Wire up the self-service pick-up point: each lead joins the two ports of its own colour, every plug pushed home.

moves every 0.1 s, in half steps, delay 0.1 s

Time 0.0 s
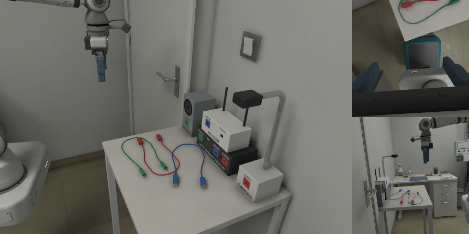C528 R439580461500600499519499402110e359515415

hold
R500506500
R500520500e500518500
R500536500e500536500
R500542500e500546500
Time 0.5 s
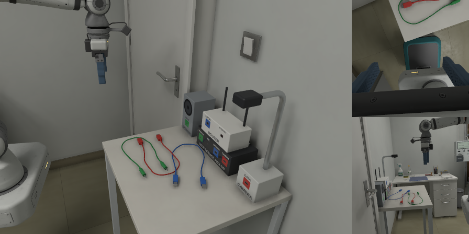C528 R439583461500600499519499402110e359516415

R500538500e500544500
R500526500e500532500
hold
hold
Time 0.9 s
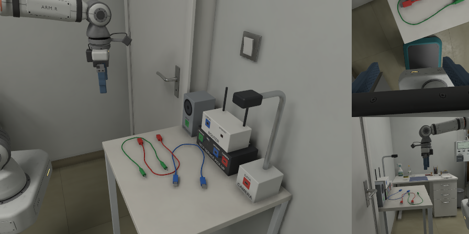C528 R440590461500600499519499402110e359525415

hold
hold
R508506491500506497460
R518514481501514494460
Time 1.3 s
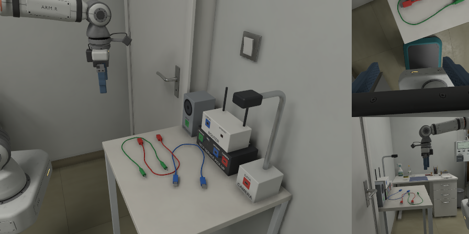C528 R440590461500600499519499402110e359525415

R531522471501524492460
R540528470500530487460
R547534469501534484460
R545536470501534484460
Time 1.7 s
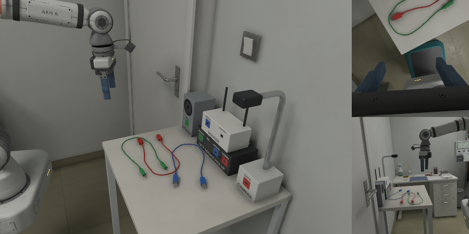C528 R447595455507600499501499400082e359525416

R545538473499536486460
R546540475496536485466
R547540479496534485500
R548540481496534485500
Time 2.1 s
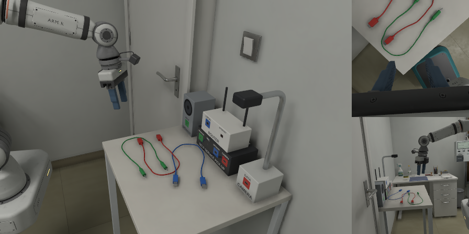C528 R456604450517598495475499403046e362525417

R547542482495536484500
R547542482493536485500
R545542483492534486500
R546542485493534488500
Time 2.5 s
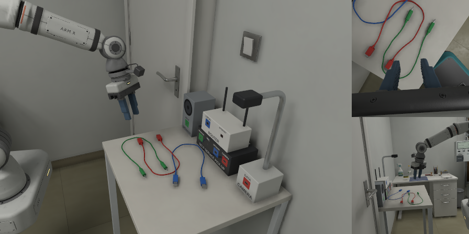C528 R466612446525596486451500413035e369526420

R546544485493536488500
R546544485490536487500
R546544488489534488500
R546544490489534488500
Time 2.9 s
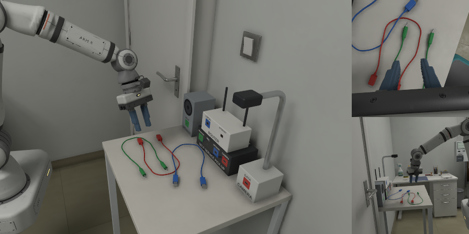C528 R476622443528592473430500428035e380528425

R546544490490534490500
R541542491490532493500
R532532493492524493500
R522520496494514495500
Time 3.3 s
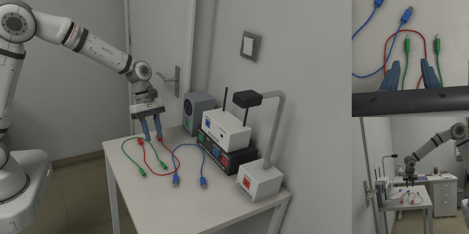C528 R485631441525588459415499447035e394533431

R510508497498506497500
hold
hold
R498500501500500500500
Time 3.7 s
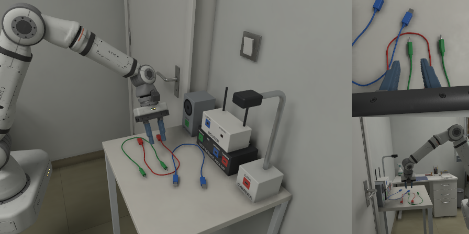C528 R487633440525587457413500450035e398535433

R500502500
R504510495
R506520488
R513536480500502500500
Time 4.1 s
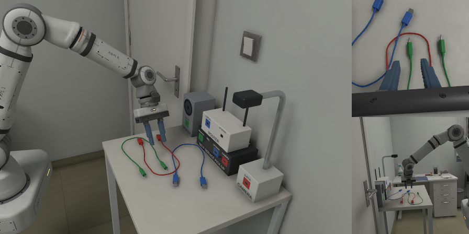C528 R487633440525587457413500450035e399535433

R515548473
R518554471500502500500
R515552473
R513542478
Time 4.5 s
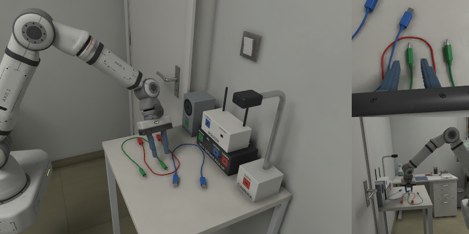C528 R490643435524587456413500452035e405538433

R509532483
R506522488
R502514493
hold
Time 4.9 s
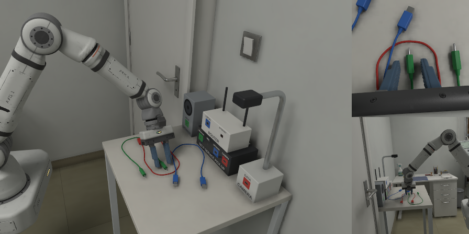C528 R493651431524587456412500452035e409541433

hold
R502500499500500500465
hold
hold
R500500500
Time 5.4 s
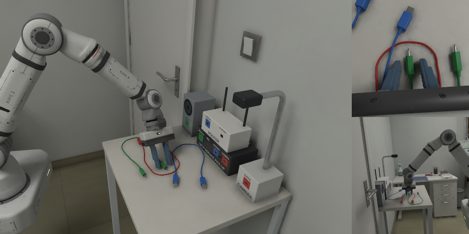C528 R493651431524587456412500452027e410541433

hold
hold
hold
hold
R500488500500496500500
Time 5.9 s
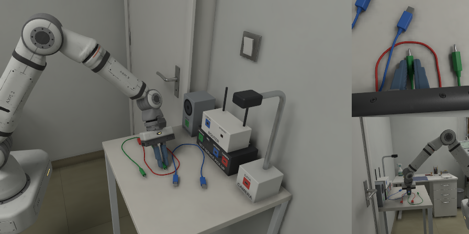C528 R493651431524587456412500452011e410541433

R501474502500488500500
R501466504500476500500
R503468508500466500500
R507472512499462498500
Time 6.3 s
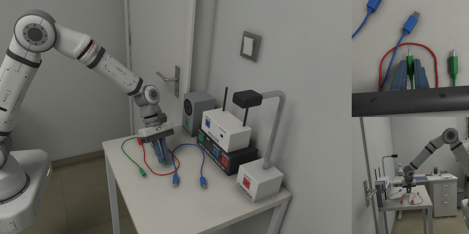C528 R493646431529587460419500441011e406539432

R509474516499462498500
R511478522500462500500
R513480523500462500500
R517484525500460500500
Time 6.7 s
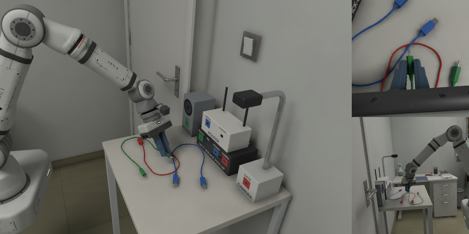C528 R495641435540586469439500421011e401536430

R516486528500460500500
R516490528500462500500
R516492528499462498500
R518494527499462498500
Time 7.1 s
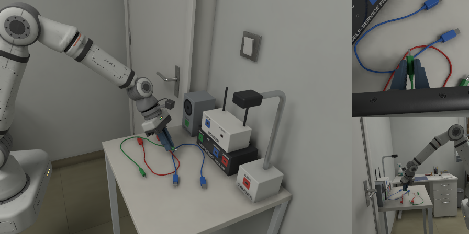C528 R499639441547586481463500407011e398534428

R518496527500460500500
R518498527500460500500
R518498527502462499500
R519500528502462499500
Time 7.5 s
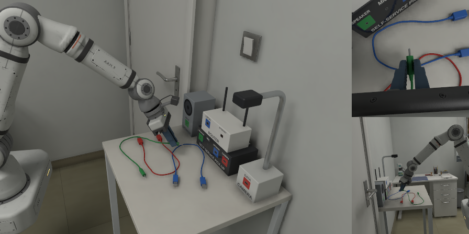C528 R503638447550586495491500400011e399534428

R519502528500460500500
R519506525500460500500
R521508524499460498500
R520510523499462498500
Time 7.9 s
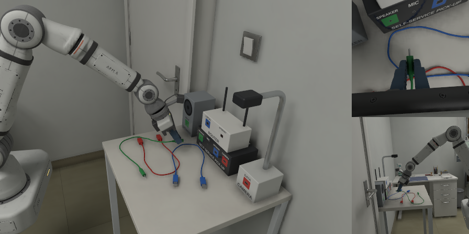C528 R507639452550586510519500402011e402536427

R519510521500464500500
R514512515500472500500
R512508509500482500500
R504504505500490500500
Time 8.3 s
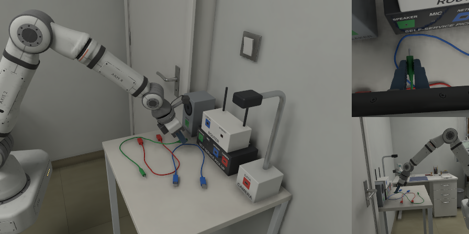C528 R510641456546586521541500409011e407538427

hold
hold
hold
R510500503
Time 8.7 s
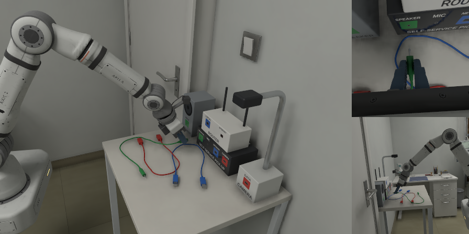C528 R511641456546586522544500410011e408539427

R518502507
R526502511
R527500512
R526498511
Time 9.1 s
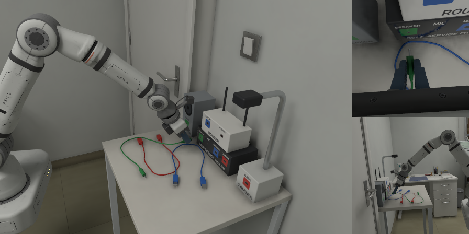C528 R515642458546586522544500410011e410541427

R522500509
R519500508
R517498509
R520498510
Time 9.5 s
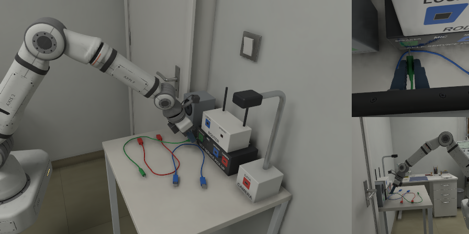C528 R519642460546586522544500410011e414543429

R523500510
R524500512
R524498512
R517498509
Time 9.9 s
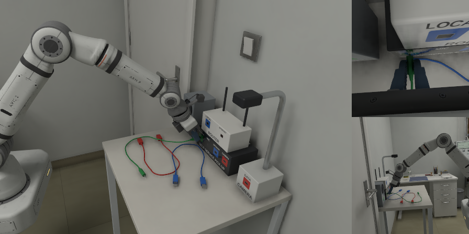C528 R523642462545587522543500410011e417545430

R512500506500500497500
hold
hold
R502500503
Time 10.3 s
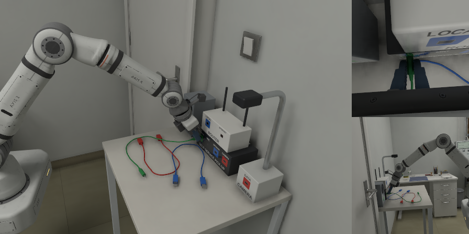C528 R524642462545587521544500410011e418546430

R497500500
R496498498
hold
R496498498
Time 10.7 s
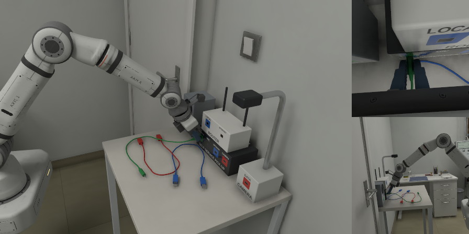C528 R524642462546586522543500410011e417546430

hold
R499498498
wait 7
R500498500500500500524
hold
hold
hold
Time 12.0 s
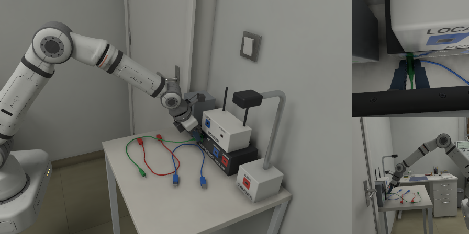C528 R524642462546586522544500410017e418546430

hold
hold
hold
hold
R485486494500502500500
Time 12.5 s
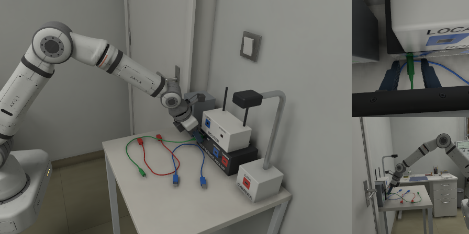C528 R524642462546586522544500410035e418546430

R473472488500506500500
R471462485500518500500
R479468486500530500500
R486474485500536500500
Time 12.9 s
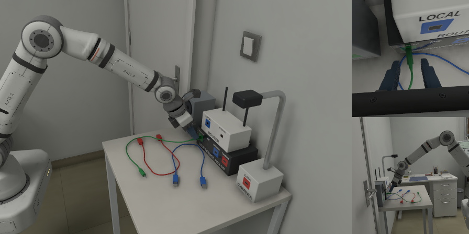C528 R519636460548586518535500406035e412542429

R487478482500538500500
R486482478500540500500
R486486475500540503500
R488488474501540502500
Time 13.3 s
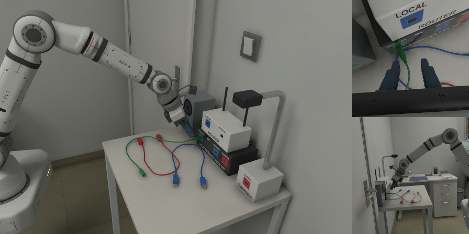C528 R516632456551586504508500400035e407539430

R488490474500540500500
R487494472500540500500
R488494471500540500500
R488496471501538502500
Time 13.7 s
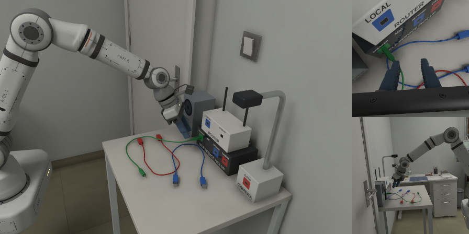C528 R514630450550586489479500402035e405538430

R489498473500538500500
R488500471500540500500
R488500471500540500500
R490502470500538500500
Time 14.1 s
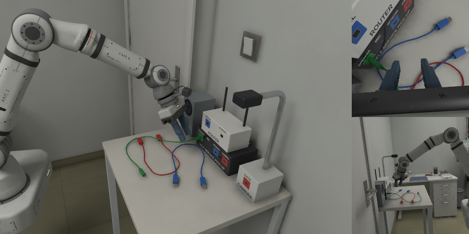C528 R511630444544586476452500412035e405538431

R490502470500538500500
R490504470501540502500
R490504470501540502500
R491506472500538500500
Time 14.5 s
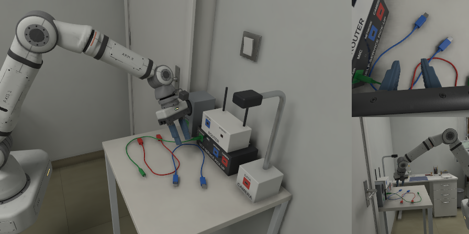C528 R509630438536587465429500429035e407540432

R491506472500538500500
R489508473500538500500
R491508472500538500500
R491510472498538501500
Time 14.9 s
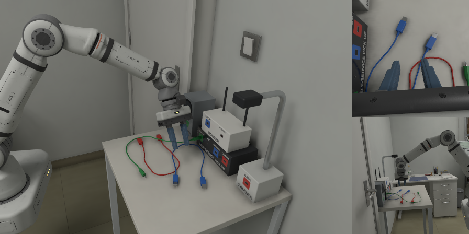C528 R508631432526587457414500448035e411542432

R491510472498540501500
R489512473500540500500
R491514474500538500500
R492516476500536500500
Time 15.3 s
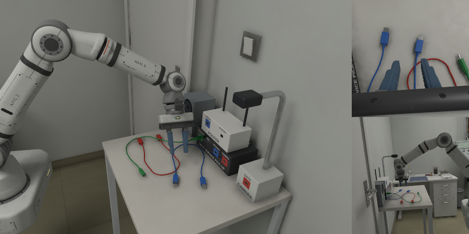C528 R505634426511586451402500479035e416545432

R491516479500534500500
R492514483501526502500
R496510488500518500500
R498506494
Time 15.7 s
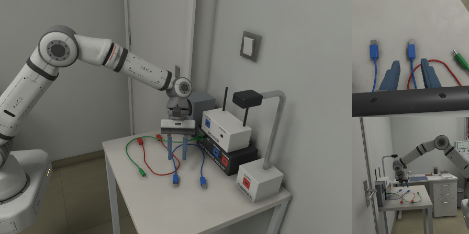C528 R504637422500587450400500500035e421548431

R499502498500502500500
hold
hold
R498510494
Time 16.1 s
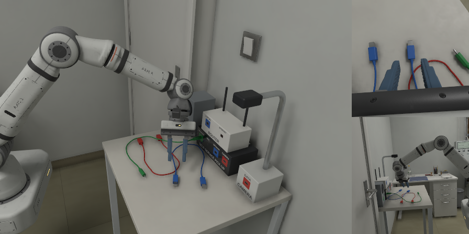C528 R504638421499586450400500503035e421549431

R498522487
R499538478
R498546474
R498544474
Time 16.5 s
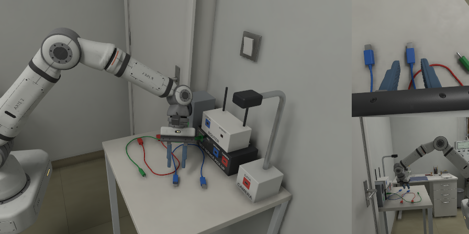C528 R503644418498586450400500503035e423550430

R499534478
R499524486
R500516493
R500506497
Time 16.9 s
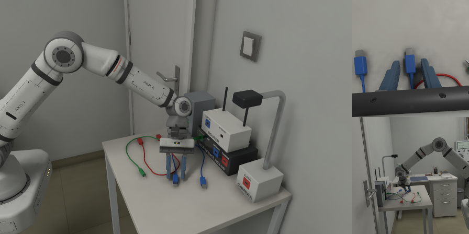C528 R503650414499586450400500502035e425551429

hold
R500500500500500500465
hold
hold
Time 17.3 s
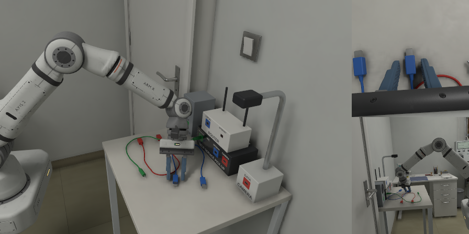C528 R503651414498586450400500502034e425552428

hold
hold
hold
hold
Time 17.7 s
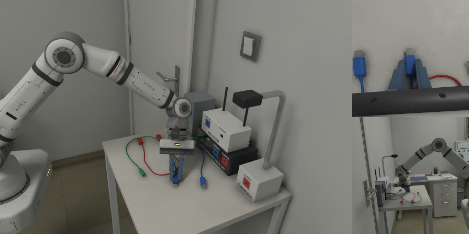C528 R503651414499586450400500502016e425552428

hold
R499488498500496500500
R500478500500488500500
R500474500500476500500
R502478503500468500500
R504480505500464500500
